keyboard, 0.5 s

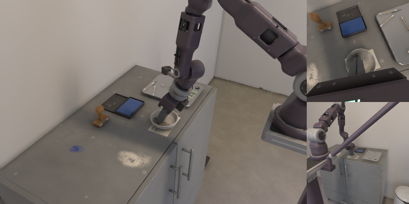R 30 643 793, -35 91 24, 57 0 82, 1. Camera 672, 0 59 81, 100 0 0

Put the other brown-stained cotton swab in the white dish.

> d1 r13 w2 z13
